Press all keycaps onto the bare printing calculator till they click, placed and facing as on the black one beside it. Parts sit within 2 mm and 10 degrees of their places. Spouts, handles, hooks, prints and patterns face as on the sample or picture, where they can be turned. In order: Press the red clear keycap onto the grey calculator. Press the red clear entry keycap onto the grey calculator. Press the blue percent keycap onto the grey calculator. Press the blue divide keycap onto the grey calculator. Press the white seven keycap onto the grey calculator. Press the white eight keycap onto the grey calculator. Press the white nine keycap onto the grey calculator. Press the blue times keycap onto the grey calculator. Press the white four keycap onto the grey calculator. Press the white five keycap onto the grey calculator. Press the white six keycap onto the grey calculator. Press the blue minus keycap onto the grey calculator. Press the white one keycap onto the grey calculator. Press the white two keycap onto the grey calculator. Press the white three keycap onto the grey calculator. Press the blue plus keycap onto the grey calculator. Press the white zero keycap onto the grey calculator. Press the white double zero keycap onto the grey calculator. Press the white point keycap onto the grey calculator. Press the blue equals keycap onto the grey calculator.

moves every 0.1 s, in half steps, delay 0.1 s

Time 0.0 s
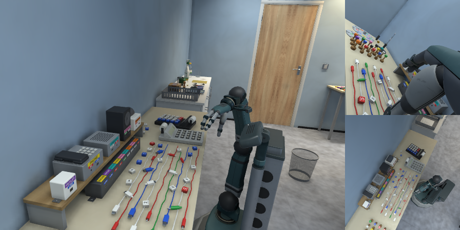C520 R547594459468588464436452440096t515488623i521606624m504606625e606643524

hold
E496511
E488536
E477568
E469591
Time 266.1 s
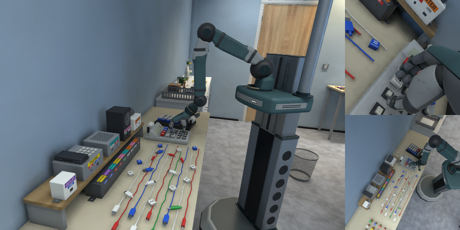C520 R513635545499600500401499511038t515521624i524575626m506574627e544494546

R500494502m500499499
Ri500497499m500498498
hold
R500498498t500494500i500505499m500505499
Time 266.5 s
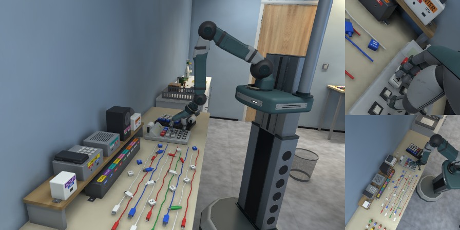C520 R514634546500600500401500512036t515521624i524573626m506573626e544493546

R502488490500498500500i500506500
R502480474500494500500
R505484442500484502500
R510494411500474502500
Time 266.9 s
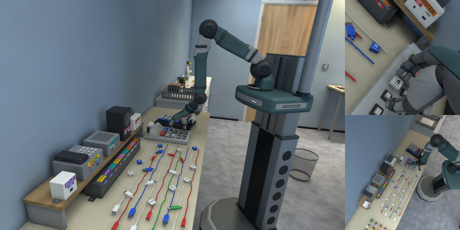C520 R514631542500600500400500508047t515516624i524578625m506578625e545491541

R512500388500470500500
R513502381500468500500
R514502377500466502500
R514500375498466502500
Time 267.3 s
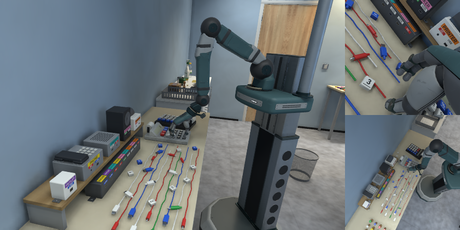C520 R516631519499600500401499485047t515516624i524578625m506578625e546491525

R514500375498468502500
R514500375498468500500
R514500375498470500500
R514500373498470502500
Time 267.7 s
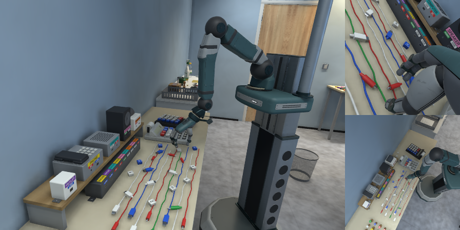C520 R519631494499600500407499462047t515516624i524578625m506578625e551491508

R516500373498472502500
R516500375498472500500
R516502377498474500500
R515506381498476502500
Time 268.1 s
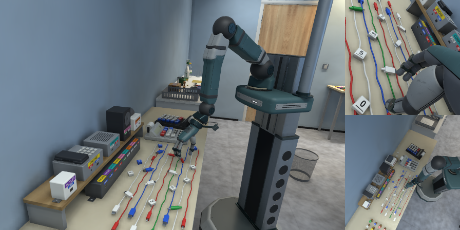C520 R522631468498600499417498444047t515516624i524578625m506578625e557493494

R512528399498482502500
R510548425498486500500
R507550457
R505538483
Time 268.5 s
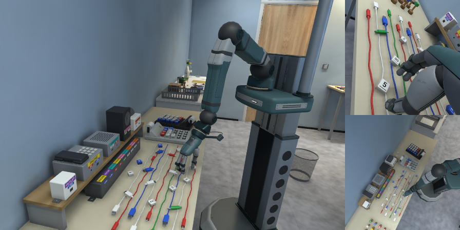C520 R524638449498600498425497434047t515516624i524578625m506578625e559502485

R503520496
hold
hold
hold
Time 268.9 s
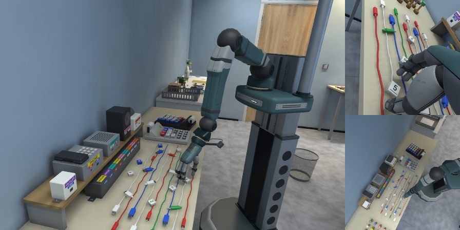C520 R524642448498600498425497434047t515516624i524578625m506578625e559505484

R498508502t500505500i500495500m500495500
R496516501
R496518501t500505500i500495500
R498516500t500504500i500495500m500496500
R498510500t500504500i500495500m500496500
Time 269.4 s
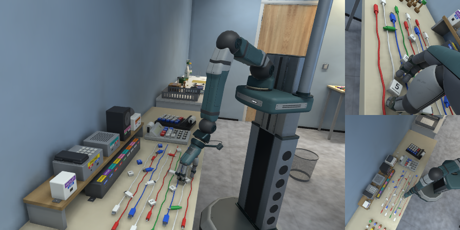C520 R523645448498600498425497434038t515520624i524573625m506573625e558508483

Rt500504500i500495500m500496500
R498500500t500504500i500495500m500496500
Rt500504500i500495500m500496500
Rt500504500i500495500m500496500
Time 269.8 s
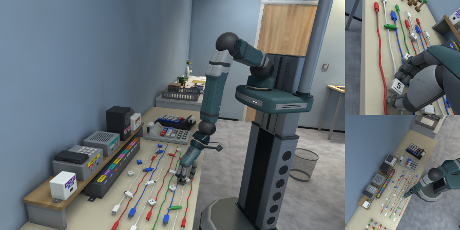C520 R523646447498600498425497434028t515525624i524567625m506568625e557508483

R500500500t500504500i500495500m500496500
Rt500504500i500494500m500496500
Rt500502500i500497500m500496500
Rt500501500m501500500
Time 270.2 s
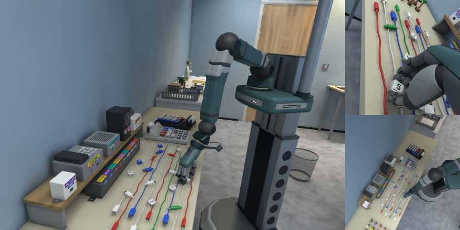C520 R523646447498600498425497434021t515527625i524562626m506564625e557508483

R500500500t500505499i499497499m500499500
Rt501510497i499496498m500498498
Rt501511497i499495498m499496498
Rt501511497i499494498m500495498
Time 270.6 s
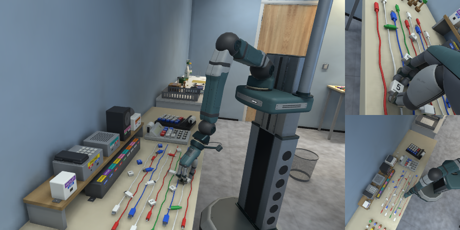C520 R523646447498600498425497434019t515529624i524562626m506564625e557508483

Rt501510498
hold
R500496500
R499482504
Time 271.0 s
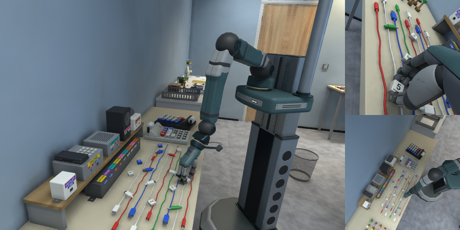C520 R523646447498600498425497434019t515529624i524561625m507563625e558508483

R498464512500502502500
R494442539498508502500
R491428571498514502500
R488448599497518504500
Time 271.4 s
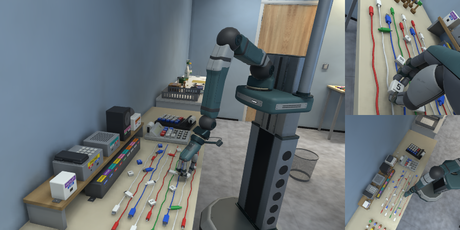C520 R522637453497600497423495437019t515529625i524561625m507563625e558497490

R486478615497522504500
R485496621497526504500
R484500623497528504500
R484502625499528506500
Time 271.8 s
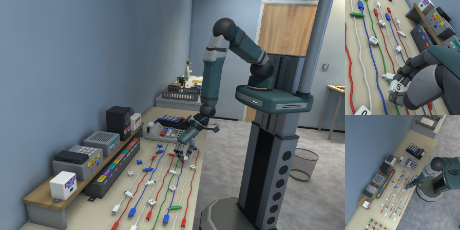C520 R519632477493600495413492451019t515529625i524561625m507563625e552494502

R484502625499530506500
R484502625499532506500
R484500625499532506500
R484500625501532506500
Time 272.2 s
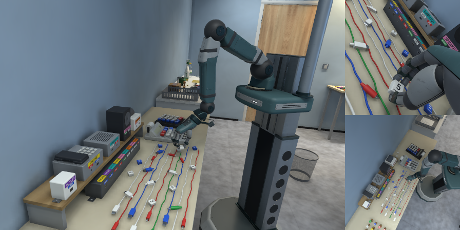C520 R516632502488599496405487472019t515529625i524561625m507563625e545495517

R484502625501532504500
R486502625501534504500
R484500625501534506500
R484500623501532506500
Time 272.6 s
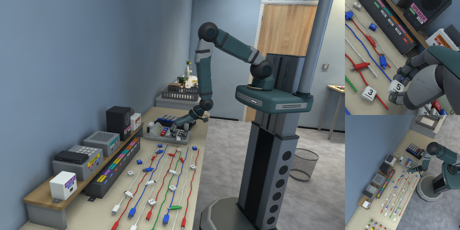C520 R513632528484599499401484496019t515529625i524561625m507563625e542497536

R485500619501530506500t502510497m499496499
R490502602501526504500
R491504580501520504500
R495512546502510502500
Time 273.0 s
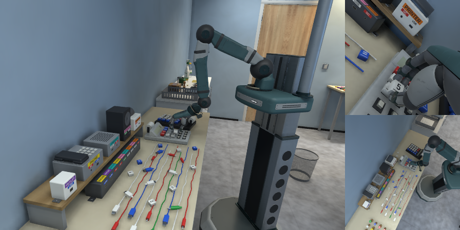C520 R510632550480598502403480516019t515529624i524561625m506563625e542498550

R499520520502504500500
R501516506
hold
hold
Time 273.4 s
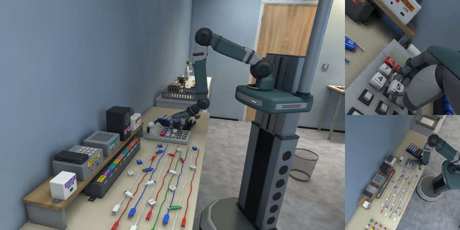C520 R510635554480598504404479519019t515529624i524561625m506563625e541501552

R499502504489512502500
R497504506479522505500
R497508506483518503500
R500512502
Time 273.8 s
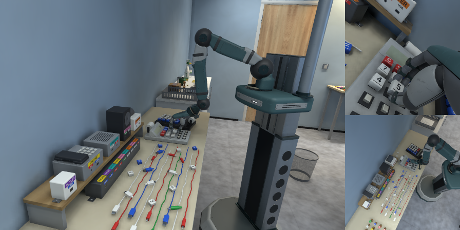C520 R509635555478597497407480530019t515529624i524561625m506563625e541503553

R502512500498502502500
R500508500
R500502500500500500500
R500500500
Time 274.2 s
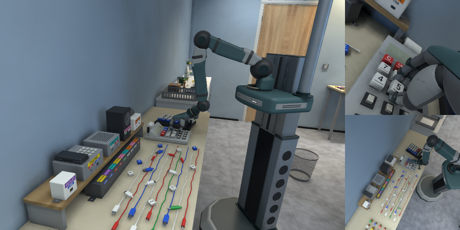C520 R509638555477597495408480532019t515529624i524561625m506563625e540505554

hold
hold
R500500500500500502500t501505499i499497499m500498499
R502500500501500504500t499500500i500499500m500499500
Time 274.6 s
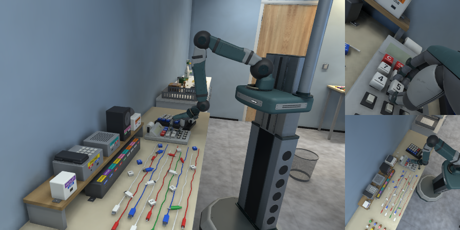C520 R509637555477597496408479532019t515528624i524562625m506563625e540505554

R502500500501500504500t500498500i500502500m500502500
R502500500501500504500t500496500i500504500m500505500
R500498500t500493500i500511500m500509500
R502494498
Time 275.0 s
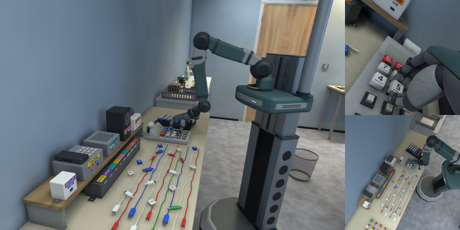C520 R509637555474597496408477532027t515524624i524566625m506568625e539506554

R507490497502496490500t500497500i500507500
R513490496505492479500t500498500
R519490493507486469500
R522490491508482465500
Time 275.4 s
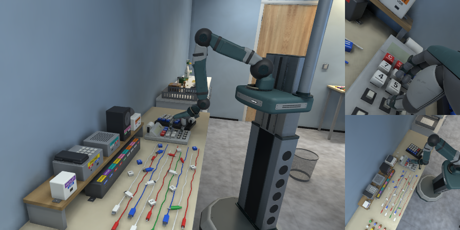C520 R513636554487599498404488525036t515521624i524573625m506572625e542499553

R515498494504486474500
R507510497502494486500
R502522498
R502530500
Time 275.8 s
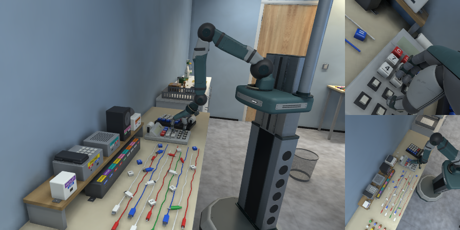C520 R515636553499600500402499519036t515521624i524572625m506571624e544496552

R502534500t500501500
R504534499
R506534499m501503502
R508530499i500503502m501504502
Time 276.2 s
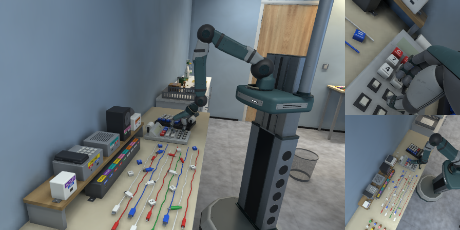C520 R514637553496600500402496519033t515522624i524570624m506569623e543497552

R510518500i500504503m501505503
R508502499m501505503
R506494501m501504503
R502488502
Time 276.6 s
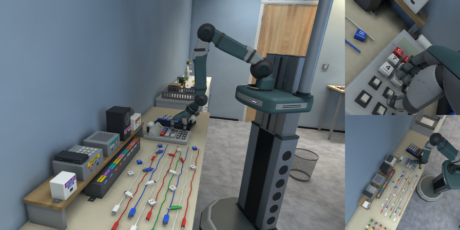C520 R515636553499600500402499519037t515522624i524574627m507574626e544495551

hold
Ri500498499m500498499
R500498500m499497498
hold
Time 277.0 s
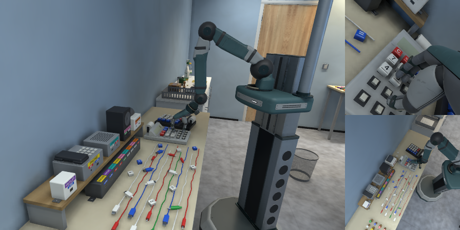C520 R515634553500600500402500519036t515522624i523572626m507574626e545493551

R500498498t500495500i500505499m500504499
R495488491500496500500t500494500i500506500m500506500
R487480478500492500500t500494500m500505500
R472484449500484500500
